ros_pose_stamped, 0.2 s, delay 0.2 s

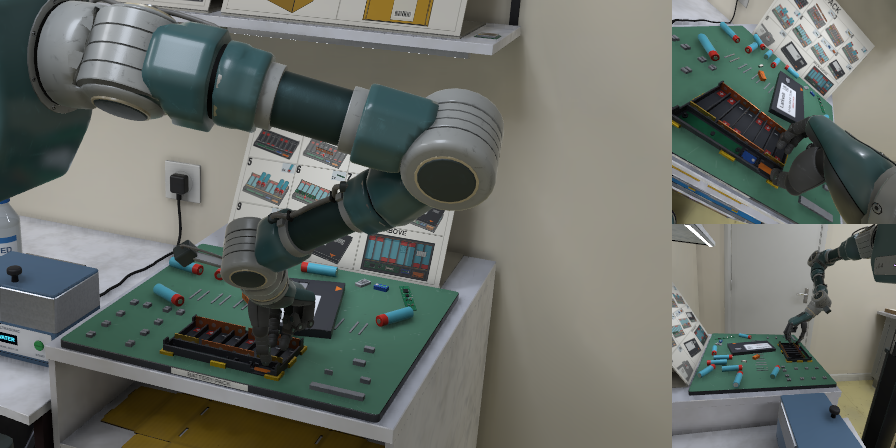R 318 -215 45, 6 1 -100, 100 5 6, 29, tips 15 24 124, 24 69 125, 7 69 125, -10 41 65, -21 40 59. Base. Camera -780 -726 677, 88 34 -34, 37 -93 4
pose: {position: {x: 0.3178, y: -0.2145, z: 0.0454}, orientation: {x: 0.689, y: 0.724, z: 0.023, w: 0.019}}
gripper: {position: 0.0295}
thumb: {thumb_x: 0.0148, thumb_y: 0.0245, thumb_z: 0.1242}
index: {index_x: 0.0239, index_y: 0.0690, index_z: 0.1252}
middle: {middle_x: 0.0065, middle_y: 0.0689, middle_z: 0.1251}
ring: {ring_x: -0.0099, ring_y: 0.0406, ring_z: 0.0652}
little: {little_x: -0.0213, little_y: 0.0397, little_z: 0.0589}
base: {forward: 0.0000, left: 0.0000, turn_left: 0.000}

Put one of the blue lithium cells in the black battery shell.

pose: {position: {x: 0.3503, y: -0.1961, z: 0.1000}, orientation: {x: 0.623, y: 0.782, z: 0.024, w: 0.012}}
gripper: {position: 0.0297}
thumb: {thumb_x: 0.0150, thumb_y: 0.0249, thumb_z: 0.1246}
index: {index_x: 0.0239, index_y: 0.0692, index_z: 0.1252}
middle: {middle_x: 0.0065, middle_y: 0.0684, middle_z: 0.1253}
ring: {ring_x: -0.0099, ring_y: 0.0398, ring_z: 0.0660}
little: {little_x: -0.0217, little_y: 0.0389, little_z: 0.0593}
base: {forward: -0.0001, left: -0.0001, turn_left: 0.000}
